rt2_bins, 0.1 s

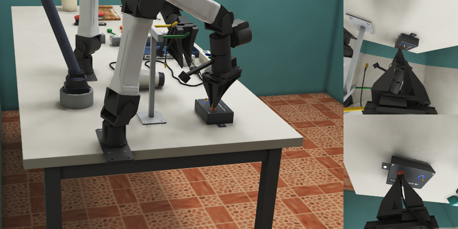R 366 -195 54, 17 9 -98, -47 88 0, 8. L 328 -26 121, 16 -79 -59, 98 21 -1, 23. Camera -180 -1631 634, 26 89 -38, 96 -27 4

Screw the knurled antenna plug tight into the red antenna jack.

0 128 128 128 127 128 85 244 128 128 128 128 128 128 177
